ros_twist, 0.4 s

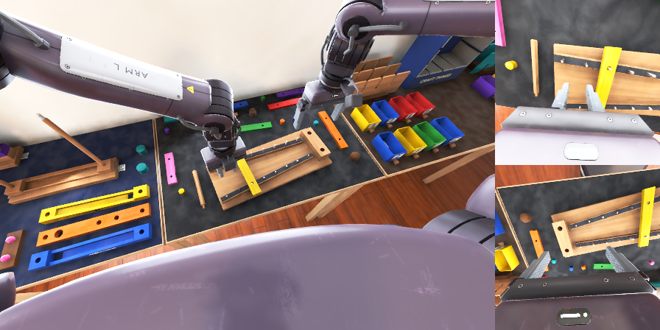R 466 -283 941, 0 0 -100, -9 100 0, 110. L 413 -7 828, 0 0 -100, 24 -97 0, 33. Base. Camera 121 -16 1364, 48 -9 -87, -19 -98 0

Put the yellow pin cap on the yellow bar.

right_twist: {linear: {x: 0.000, y: 0.001, z: 0.000}, angular: {x: 0.00, y: 0.00, z: 0.00}}
right_gripper: {position: 0.110}
left_twist: {linear: {x: -0.029, y: 0.267, z: -0.027}, angular: {x: -0.01, y: -0.01, z: 0.04}}
left_gripper: {position: 0.033}
cmd_vel: {linear: {x: 0.000, y: 0.000}, angular: {z: 0.000}}
